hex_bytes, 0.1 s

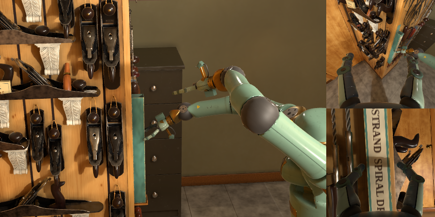R -71 814 1812, -86 50 -9, 10 0 -99, 52, tips 0 -32 96, 0 31 97. L 64 528 1508, -72 37 58, 63 1 78, 83, tips 0 50 96, 0 -49 97. Camera 949, 0 36 93, 100 0 0

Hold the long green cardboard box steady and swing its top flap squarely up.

83B8016F98008008005EC8008008008008008008008057FD800800800000800800800800800800
